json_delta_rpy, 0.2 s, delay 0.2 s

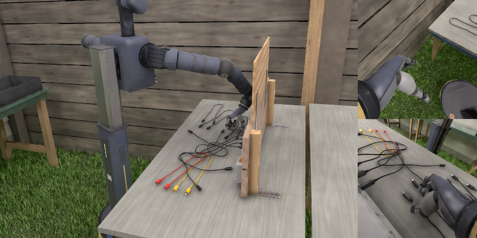R 419 -423 33, -24 -33 -91, -79 61 -2, 13, tips 17 27 106, 17 67 108, 6 43 74, -10 40 66, -22 39 60. L 390 330 192, -27 -33 -90, -95 -9 31, 96, tips 15 12 123, 21 -106 124, 4 -106 125, -13 -107 122, -28 -104 102. Base. Camera -912 -1541 828, 59 71 -38, 76 -65 -5

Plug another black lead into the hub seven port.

{"right": {"position": {"x": -5.0, "y": -9.8, "z": -9.7}, "rotation": {"roll": -2.2, "pitch": 1.9, "yaw": 0.0}}}
